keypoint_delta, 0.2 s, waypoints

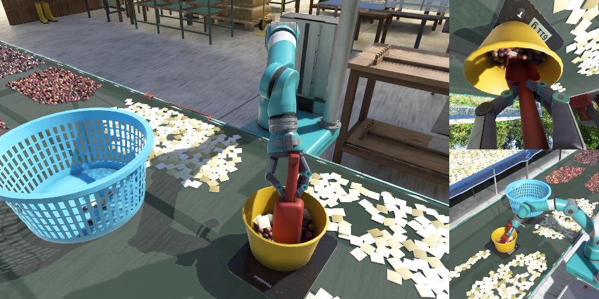R 129 458 532, 8 83 -56, 100 -6 5, 11, tips 0 -13 121, 10 9 122, -10 15 122. Camera 608, -1 55 83, 100 2 0

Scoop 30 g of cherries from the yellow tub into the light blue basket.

R501496508513506511490507510t500522489i500491496m500476487
